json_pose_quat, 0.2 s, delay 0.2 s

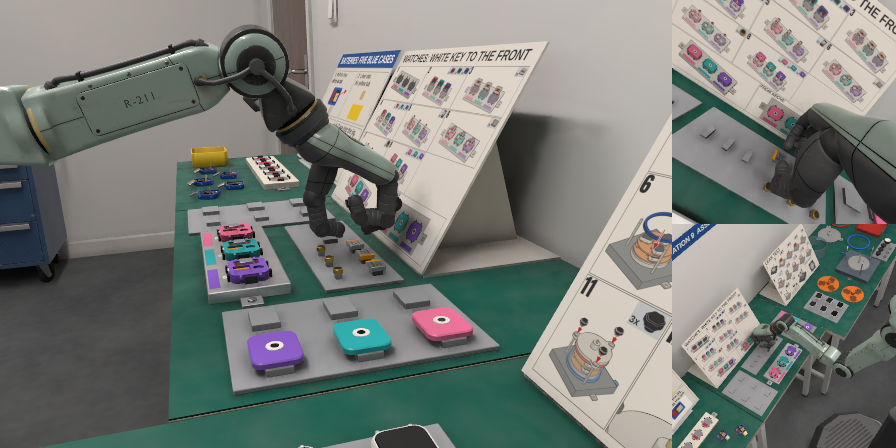R 644 227 827, -4 8 -100, 92 39 -1, 10, tips 22 35 129, 24 77 131, 7 52 89, -13 48 80. Camera 709 -461 1050, -12 95 -28, 99 12 -3
{"arm": {"position": [0.644, 0.227, 0.827], "rotation": [0.040, -0.553, -0.832, -0.023], "gripper": 0.010, "thumb": [0.022, 0.035, 0.129], "index": [0.024, 0.077, 0.131], "middle": [0.007, 0.052, 0.089], "ring": [-0.013, 0.048, 0.080]}}

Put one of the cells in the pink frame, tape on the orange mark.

{"arm": {"position": [0.645, 0.231, 0.812], "rotation": [0.039, -0.554, -0.831, -0.024], "gripper": 0.011}}
